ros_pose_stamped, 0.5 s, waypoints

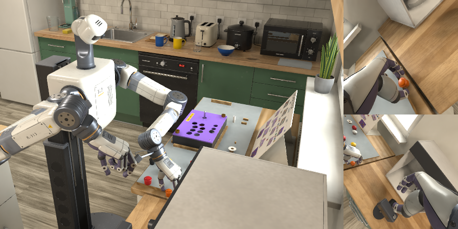R 421 -480 317, 0 0 -100, 94 35 0, 35, tips 15 22 124, 23 72 126, 6 72 125, -10 41 66, -21 39 60. L 484 -175 26, 0 0 -100, -97 26 0, 39, tips 15 -20 124, 24 -74 125, 6 -74 125, -10 -40 66, -22 -39 59. Camera 795 -1181 897, -26 85 -45, 95 30 2
right_pose: {position: {x: 0.4205, y: -0.4796, z: 0.3175}, orientation: {x: 0.571, y: 0.821, z: -0.002, w: 0.001}}
right_gripper: {position: 0.0348}
right_thumb: {thumb_x: 0.0152, thumb_y: 0.0220, thumb_z: 0.1240}
right_index: {index_x: 0.0233, index_y: 0.0718, index_z: 0.1256}
right_middle: {middle_x: 0.0058, middle_y: 0.0718, middle_z: 0.1251}
right_ring: {ring_x: -0.0096, ring_y: 0.0407, ring_z: 0.0656}
right_little: {little_x: -0.0214, little_y: 0.0387, little_z: 0.0596}
left_pose: {position: {x: 0.4844, y: -0.1753, z: 0.0260}, orientation: {x: 0.609, y: -0.793, z: -0.001, w: 0.000}}
left_gripper: {position: 0.0389}
left_thumb: {thumb_x: 0.0149, thumb_y: -0.0199, thumb_z: 0.1245}
left_index: {index_x: 0.0241, index_y: -0.0740, index_z: 0.1253}
left_middle: {middle_x: 0.0064, middle_y: -0.0735, middle_z: 0.1251}
left_ring: {ring_x: -0.0097, ring_y: -0.0403, ring_z: 0.0658}
left_little: {little_x: -0.0216, little_y: -0.0392, little_z: 0.0589}

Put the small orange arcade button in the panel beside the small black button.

right_pose: {position: {x: 0.4207, y: -0.4793, z: 0.3172}, orientation: {x: 0.571, y: 0.821, z: -0.002, w: 0.001}}
right_gripper: {position: 0.0352}
right_thumb: {thumb_x: 0.0158, thumb_y: 0.0212, thumb_z: 0.1248}
right_index: {index_x: 0.0236, index_y: 0.0726, index_z: 0.1256}
right_middle: {middle_x: 0.0058, middle_y: 0.0722, middle_z: 0.1251}
right_ring: {ring_x: -0.0097, ring_y: 0.0408, ring_z: 0.0652}
right_little: {little_x: -0.0213, little_y: 0.0386, little_z: 0.0597}
left_pose: {position: {x: 0.4842, y: -0.1754, z: 0.0237}, orientation: {x: 0.610, y: -0.793, z: 0.000, w: 0.000}}
left_gripper: {position: 0.0130}
left_thumb: {thumb_x: 0.0150, thumb_y: -0.0340, thumb_z: 0.1246}
left_index: {index_x: 0.0237, index_y: -0.0604, index_z: 0.1254}
left_middle: {middle_x: 0.0064, middle_y: -0.0603, middle_z: 0.1252}
left_ring: {ring_x: -0.0097, ring_y: -0.0406, ring_z: 0.0654}
left_little: {little_x: -0.0213, little_y: -0.0392, little_z: 0.0583}
